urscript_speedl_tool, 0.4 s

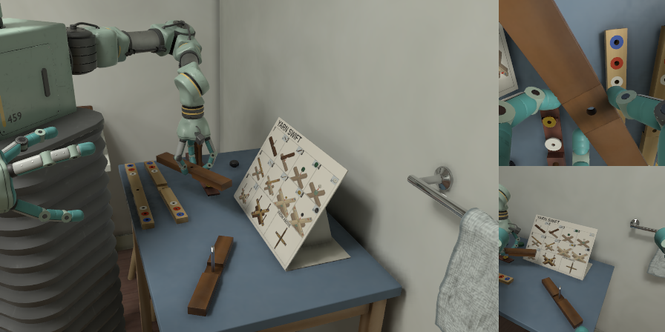R -270 308 661, 75 7 65, 58 39 -71, 142, tips 0 -82 147, 71 41 147, -71 41 147. L -143 560 1219, 1 100 0, -68 0 -74, 46, tips 0 35 147, 25 -15 145, -24 -15 145. Base. Camera 1477, 1 42 91, 100 -2 0

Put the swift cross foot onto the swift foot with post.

speedl(in_tool([0.000, 0.000, -0.001, 0.00, 0.00, 0.00]), a=5) # right
rq_move(0) # right
set_thumb([0.000, 0.000, 0.000]) # right
set_index([0.000, 0.000, 0.000]) # right
set_middle([0.000, 0.000, 0.000]) # right
speedl(in_tool([0.189, 0.131, -0.017, -0.01, 0.00, -0.46]), a=5) # left
rq_move(200) # left
set_thumb([0.000, 0.000, 0.000]) # left
set_index([0.003, 0.001, 0.003]) # left
set_middle([-0.002, 0.000, 0.000]) # left
set_base([0.000, 0.000, 0.000])
